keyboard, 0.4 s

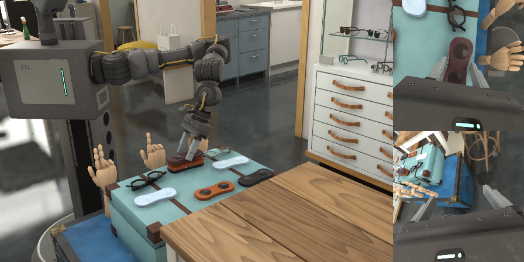R -699 478 1047, 69 62 -37, -62 25 -74, 110. L -63 563 1183, -41 88 -22, -46 0 89, 55. Camera 789, -2 38 92, 100 5 0

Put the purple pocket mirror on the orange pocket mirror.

L> d1 f9 s1 x21
